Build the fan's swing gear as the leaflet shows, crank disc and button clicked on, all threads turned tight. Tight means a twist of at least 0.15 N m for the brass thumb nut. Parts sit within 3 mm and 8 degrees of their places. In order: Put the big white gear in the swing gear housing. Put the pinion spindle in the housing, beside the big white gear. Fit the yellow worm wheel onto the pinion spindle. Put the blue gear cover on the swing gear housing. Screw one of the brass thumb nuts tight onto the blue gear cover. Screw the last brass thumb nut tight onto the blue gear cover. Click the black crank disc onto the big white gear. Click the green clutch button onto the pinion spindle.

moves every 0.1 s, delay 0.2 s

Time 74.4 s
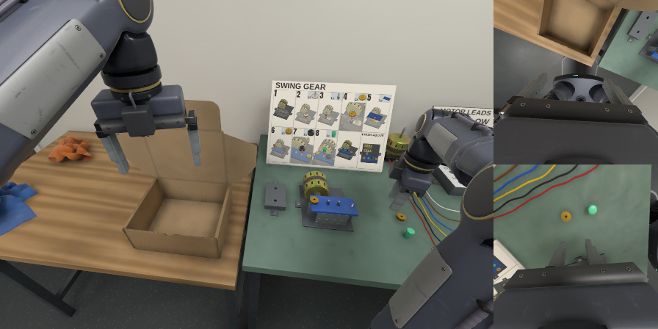C539 R601616348500600499466499406037e567539279 L463561322500600500598500518110e436536257

R518510499501457500500
R516511499501461500500
R514513498501467500500
R508514498500479499500
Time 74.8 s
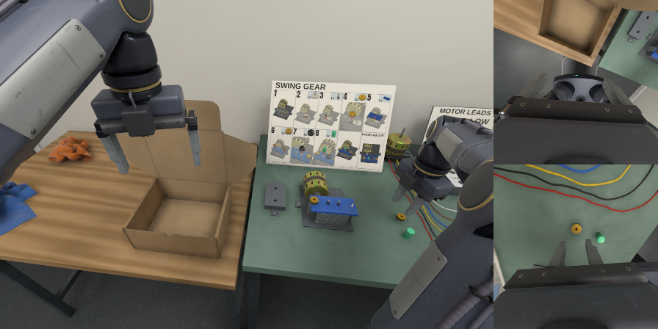C539 R609620347500600500527500404037e569541282 L463561322500600500598500518110e435536257

R504512498500490499500
R501507499
R500502499
hold
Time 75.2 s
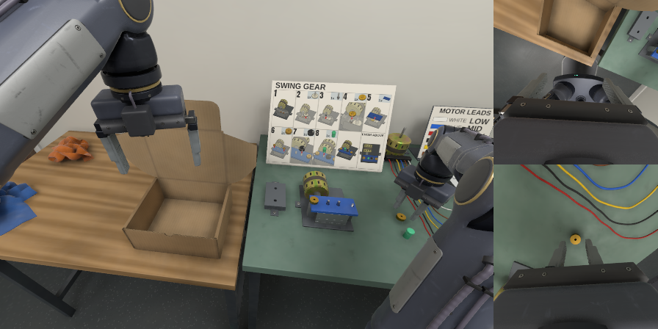C539 R612626347500600500551499414037e571542285 L463561322500600500598500518110e435536257

hold
R499506500
R499512500
R499515500
R499512499501500500500e498502506
